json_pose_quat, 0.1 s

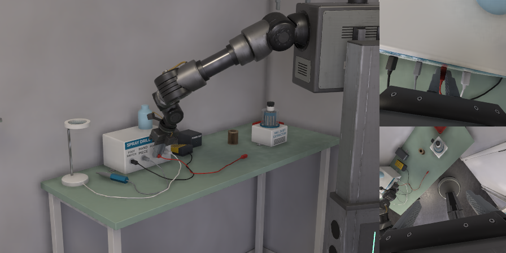R 455 50 630, 0 0 -100, 0 -100 0, 110. L 465 593 60, 36 23 -90, 51 -86 -1, 13. Camera -1563 909 758, 94 -21 -27, -22 -98 0
{"right": {"position": [0.455, 0.050, 0.630], "rotation": [0.000, 1.000, 0.000, 0.000], "gripper": 0.110}, "left": {"position": [0.465, 0.593, 0.060], "rotation": [0.063, -0.941, -0.259, -0.209], "gripper": 0.013}}

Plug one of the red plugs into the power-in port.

{"right": {"position": [0.454, 0.050, 0.630]}, "left": {"position": [0.464, 0.592, 0.060], "gripper": 0.025}}
